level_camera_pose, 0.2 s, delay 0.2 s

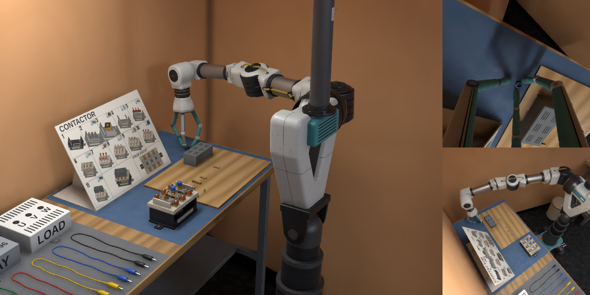R -114 1048 2269, 8 99 -6, 81 -10 -58, 28, tips 0 -20 199, 17 10 200, -18 11 200. Base. Camera 1886, 1 42 91, 100 -2 0
R471762817508599494581490442028t500500500i500500500m500500500 B500500500

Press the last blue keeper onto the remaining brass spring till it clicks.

R472763817508599494581490442026t500502500i498499500m502499500
